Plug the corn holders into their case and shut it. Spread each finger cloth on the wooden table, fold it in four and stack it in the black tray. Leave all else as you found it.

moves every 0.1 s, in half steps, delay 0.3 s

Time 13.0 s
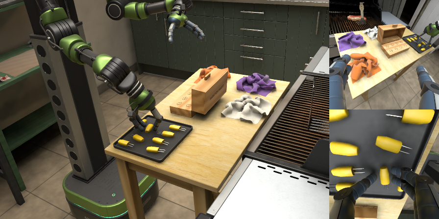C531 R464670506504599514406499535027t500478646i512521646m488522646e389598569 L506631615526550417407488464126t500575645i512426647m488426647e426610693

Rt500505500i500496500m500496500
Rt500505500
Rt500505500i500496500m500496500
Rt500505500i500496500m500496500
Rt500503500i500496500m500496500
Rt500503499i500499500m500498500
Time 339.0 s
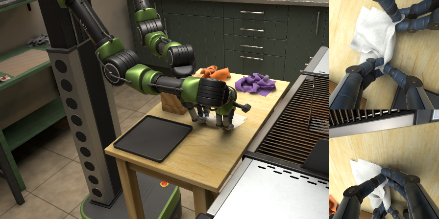C531 R532668496512595529448531420000t500495642i512503645m488508645e448616519 L512668509537592512465525410000t500505645i512492646m488495645e469616601

R495496497t500499500i500503500m500502500 Lm500498500
L496498499t500499500
R497494499 L496496499t500499500m500501500
R498484501 L496484501
R498472501 L495472504
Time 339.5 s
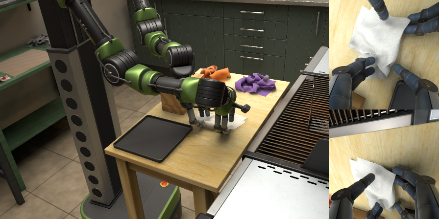C531 R532668495512595529448531420035t500473646i512525647m488525647e447616519 L511668508537592512465525410036t500527646i512474647m488474646e469615600

R499460503 L496460506
R499452504 L495452510
R504450511496500501500 L497448516499502503500
R510450518492502501500 L499450523495502504500
R515458527488502502500 L502456533492504507500
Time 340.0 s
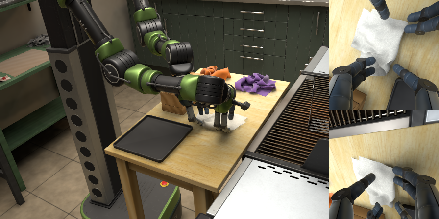C531 R532664495512595529448531420034t500474646i512525647m488525647e447616519 L511664508537592512465525410034t500526646i512475647m488475646e469615600

R522464535485502505500 L506462542489506510500
R530466545479504507500 L510464556486508515500
R537466555473504507500 L516464566483510518500
R544466563469506508500 L517462577481510519500
R545466567469504508500 L517462578481510519500
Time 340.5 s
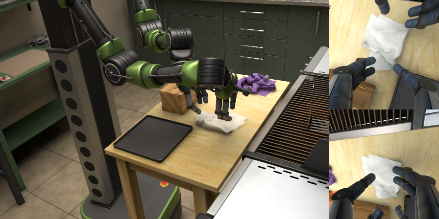C531 R534656498511597523447525419034t500474646i512525647m488525647e448617521 L511655512534594507462520410034t500526646i512475647m488475646e469618604

R540468558473504507500 L514466567482510516500
R530474545478504505500 L511474551487508513500
R515484527 L506486532492504509500
R506492513
R501496504498500501500
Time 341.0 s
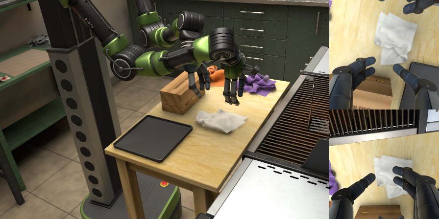C531 R543649510505600501443504418034t500474646i512525647m488526647e454616530 L514647527520597491454501411034t500526646i512475647m488475646e471625619

hold
hold
L499498503
R499502503 L501500502500496500500
R498506501 L504506501501490502500
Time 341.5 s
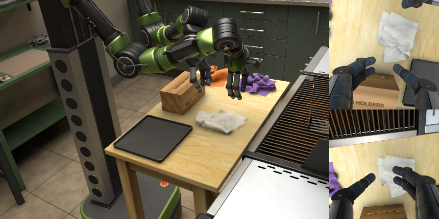C531 R545647512504600497442500418034t500474646i512525647m488526647e455616531 L515646530517598488453498412034t500526646i512475647m488475646e471625620

R497512499 L510512499499482504500
R499518496500502500500 L516518497500474506500
R499522496503502501500 L522524497500468506500
R499524496 L524526496498464507500
R499524496503502501500 L524526496498462507500
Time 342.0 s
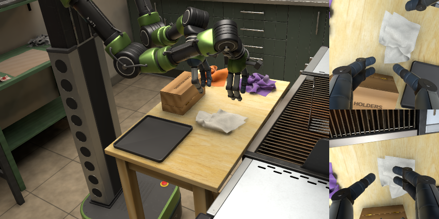C531 R545649512504600497442500418034t500474646i512525647m488526647e455616531 L516648530516598490459497409034t500526646i512475647m488475646e471625620

R501524496 L524526496499462509500
R499524498501502502500 L524526496501462508500
R499524498501502502500 L523526494499462509500
R499524496 L523526494498462507500
R501524496503502501500 L526526496498462507500
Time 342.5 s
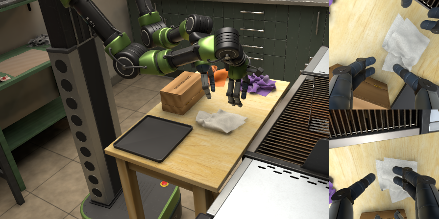C531 R545655511503600499441501419034t500474646i512525647m488526647e455616531 L522654528512599494486496401034t500526646i512475647m488475646e472625619

R501524496 L524526496500462506500
R499524496503504501500 L524526496501462508500
R499532496 L522530495500464506500
R500544494503504501500 L520536498498468507500
R500548494 L516538497499476504500
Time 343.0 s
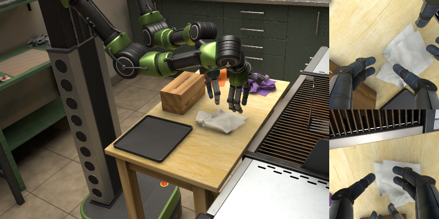C531 R545659510502600500440501420034t500474646i512525647m488526647e455616530 L526659527508600496512495401034t500526646i512475647m488475646e473624618

R499542496 L510538499499486503500
R498532501 L504534501
R499524503 L499532503
R499516503 L497524503
hold
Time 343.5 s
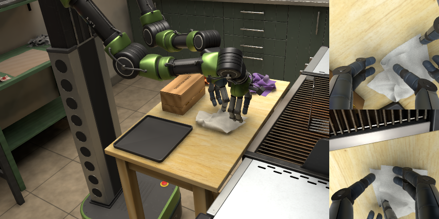C531 R545668508501600501439502421034t500474646i512525647m488526647e455616529 L530667526504600497530496405034t500526646i512475647m488475646e475623616

L499504503
R498500501
Rm500499500
hold
Rt500505500i500495500m500496500 Lt500496500i500505500m500504500
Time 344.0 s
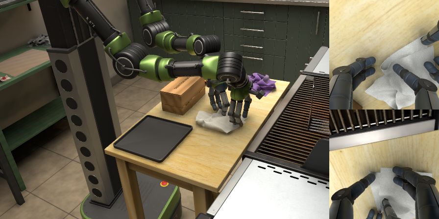C531 R545671508501600501438502421034t500474646i512525647m488525647e455616529 L530671526505600497530496405034t500526646i512475647m488475646e474623617

Rm500495500 Lt500495500i500506500
Rt500506500i500495500m500495500 Lt500495500i500506500m500504500
Rt500506500i500494500m500495500 Lt500495500i500506500m500504500
Rt500506500i500495500m500495500 Lt500495500i500506500m500504500
Rt500506500i500495500m500495500 Lt500495500i500506500m500504500
Rt500506500i500495500m500495500 Lt500495500i500506499m500504500
Rt500506500i500495500m500496500 Lt500495500i500506499m500504500
